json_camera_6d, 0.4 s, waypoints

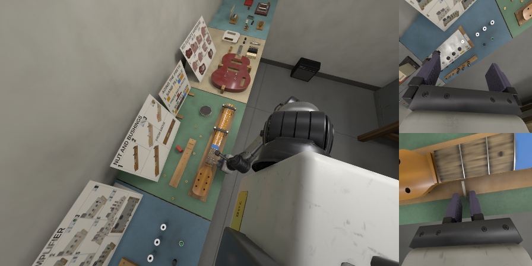R 126 189 850, -45 20 87, 36 -85 38, 19. L -261 476 174, -18 17 97, 93 -29 22, 94. Base. Head -69 66. Camera 890, 0 -41 -91
{"right": {"position": [0.126, 0.189, 0.850], "rotation": [-0.815, -0.489, -0.312, 0.363, -0.849, 0.384], "gripper": 0.019}, "left": {"position": [-0.261, 0.476, 0.174], "rotation": [-0.320, -0.941, 0.108, 0.931, -0.291, 0.221], "gripper": 0.094}, "base": [0.000, 0.000, 0.000], "head": [-1.199, 1.144]}

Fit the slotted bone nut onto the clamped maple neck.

{"right": {"position": [0.111, 0.179, 0.841], "rotation": [-0.577, -0.526, -0.625, 0.358, -0.851, 0.385], "gripper": 0.019}, "left": {"position": [-0.261, 0.477, 0.174], "rotation": [-0.320, -0.941, 0.108, 0.931, -0.291, 0.221], "gripper": 0.094}, "base": [0.000, 0.000, 0.000], "head": [-1.197, 1.144]}
